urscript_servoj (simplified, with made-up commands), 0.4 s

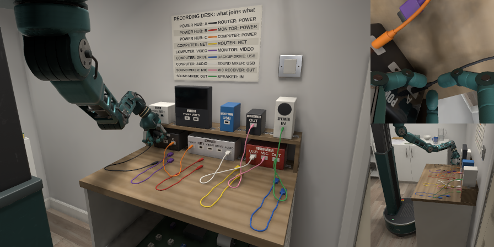R joints -27 49 52 -45 -89 -94, 638 186 38, 17 0 -98, -50 86 -9, 20, tips 0 -18 137, 16 9 136, -16 9 136. Torso joints 611. Base. Camera -258 -480 430, 85 46 -26, 47 -88 -2
servoj([-0.4737, 0.8477, 0.9070, -0.7769, -1.5504, -1.6396])
rq_move(221)
set_thumb([0.000, -0.018, 0.137])
set_index([0.016, 0.009, 0.136])
set_middle([-0.016, 0.009, 0.136])
set_torso([0.611])
set_base([0.000, 0.000, 0.0000])

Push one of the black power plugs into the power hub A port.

servoj([-0.4776, 0.8329, 0.9574, -0.7774, -1.5783, -1.6620])
rq_move(218)
set_thumb([0.000, -0.019, 0.137])
set_index([0.019, 0.011, 0.138])
set_base([0.000, 0.000, -0.0004])
